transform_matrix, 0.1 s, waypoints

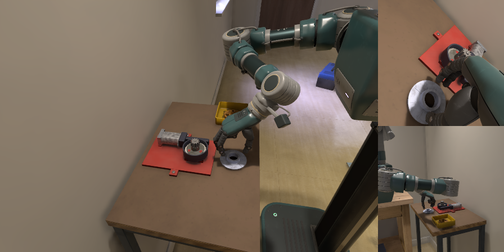R 371 111 48, 0 0 -100, 98 18 0, 52, tips 15 13 125, 24 80 125, 6 81 126, -10 40 66, -22 39 60. Base. Camera 372 604 521, 21 -76 -61, -97 -22 -6
matrix: -0.180 0.984 -0.004 0.371 0.984 0.180 0.003 0.111 0.003 -0.004 -1.000 0.048; gripper: 0.052; thumb: 0.015 0.013 0.125; index: 0.024 0.080 0.125; middle: 0.006 0.081 0.126; ring: -0.010 0.040 0.066; little: -0.022 0.039 0.060
base: 0.000 0.000 0.000

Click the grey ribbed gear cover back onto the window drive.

matrix: -0.187 0.982 -0.007 0.371 0.982 0.187 -0.001 0.111 0.000 -0.007 -1.000 0.038; thumb: 0.015 0.014 0.125; ring: -0.010 0.040 0.065
